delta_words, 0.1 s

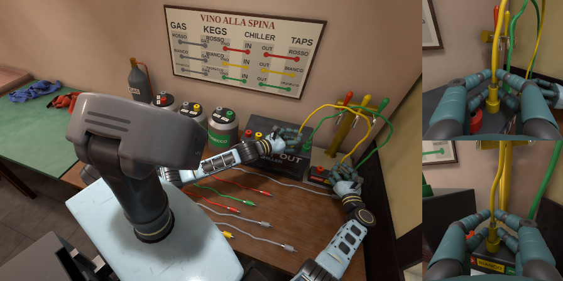R 509 688 537, 12 0 99, 99 0 -12, 3, tips 18 -10 131, 19 9 131, -19 14 131, -19 -12 132. L 332 586 613, 92 1 39, 39 -1 -92, 3, tips 19 11 130, 19 -8 130, -19 -12 131, -19 14 131. Base. Camera 806, 0 70 71, 100 1 0

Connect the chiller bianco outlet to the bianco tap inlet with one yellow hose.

R right 1 down 9 tipnear 1 close 3t500524486i500466476m500464476r500537475 L right 1 down 10 away 2 tipnear 1 tipleft 1 close 3t500478488i500532478m500536476r500464477 B500500500
